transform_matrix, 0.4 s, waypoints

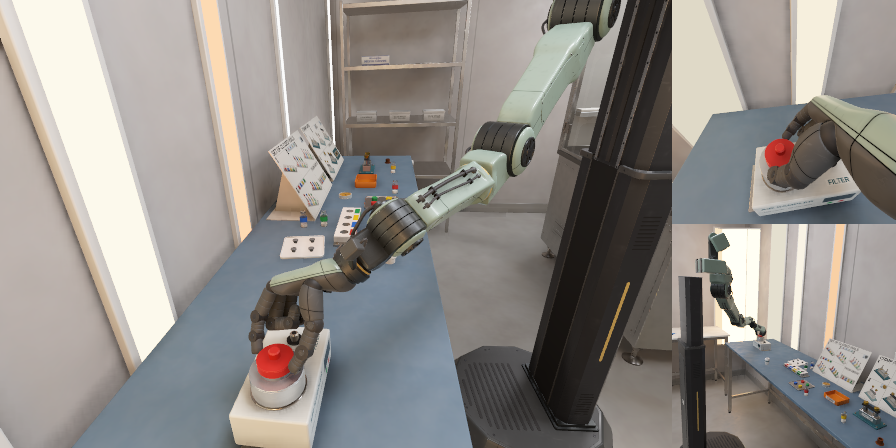R 711 565 137, 28 54 -79, 88 -47 0, 36, tips 19 19 149, 20 92 150, 8 54 76, -14 52 67. Base. Camera 576 963 532, 8 -91 -41, -100 -7 -4
matrix: 0.370 0.884 0.285 0.711 0.700 -0.467 0.540 0.565 0.611 0.000 -0.792 0.137; gripper: 0.036; thumb: 0.019 0.019 0.149; index: 0.020 0.092 0.150; middle: 0.008 0.054 0.076; ring: -0.014 0.052 0.067
base: 0.000 0.000 0.000

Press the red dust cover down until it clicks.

matrix: 0.369 0.885 0.285 0.711 0.700 -0.466 0.541 0.567 0.611 0.000 -0.791 0.146; gripper: 0.042; thumb: 0.020 0.015 0.149; index: 0.020 0.097 0.150; middle: 0.008 0.053 0.083; ring: -0.014 0.048 0.076
